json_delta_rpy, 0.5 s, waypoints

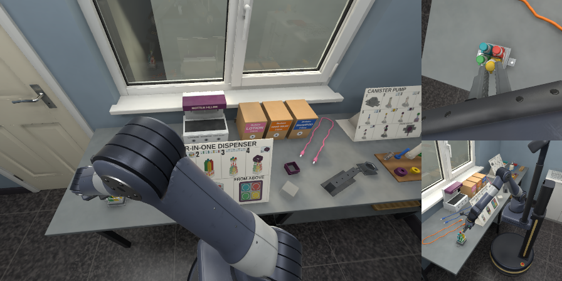R 360 512 148, 37 27 -89, 50 -86 -5, 14. Base. Head -6 49. Camera 18 147 774, 66 -7 -75, -10 -99 0

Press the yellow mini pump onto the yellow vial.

{"arm": {"position": {"x": 0.3, "y": 1.0, "z": -13.9}, "rotation": {"roll": -0.1, "pitch": 0.1, "yaw": -0.1}, "grip": 0.00}, "base": {"forward": 0.1, "left": -0.2, "turn_left": 0.0}, "head": {"pan": -0.1, "tilt": 0.0}}
